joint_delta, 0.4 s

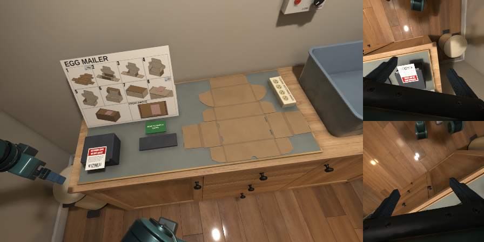R joints 97 45 -65 113 -72 115 -106, 375 -181 248, 0 0 -100, 0 100 0, 110. L joints 89 49 -63 107 97 -115 59, 422 231 212, 0 0 -100, 0 100 0, 110. Torso joints 290. Base. Camera 411 -239 718, 48 23 -85, 31 -95 -8

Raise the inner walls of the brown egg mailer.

R500501500500500500499500 L500499500499500500500500 B518460518
